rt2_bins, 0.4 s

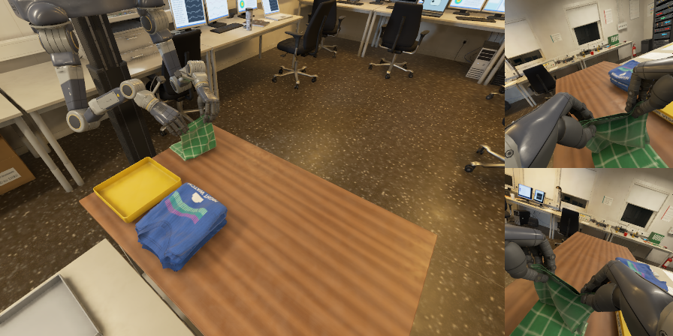R 546 -49 947, 26 37 -89, 96 -9 25, 0, tips 15 39 126, 22 51 126, 4 50 126, -12 45 121, -28 49 109. L 557 50 947, 20 -41 -89, -96 9 -25, 0, tips 16 -42 122, 22 -56 125, 4 -56 124, -13 -52 122, -28 -54 109. Base. Camera 1293 -529 1514, -46 57 -68, 77 64 1

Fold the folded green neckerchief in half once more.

0 114 129 122 127 116 128 255 128 128 128 128 128 128 128 128 128 128 128 128 128 128 128 114 130 122 127 117 128 255 128 128 128 128 128 128 128 128 128 128 128 128 128 128 128 128 128 128
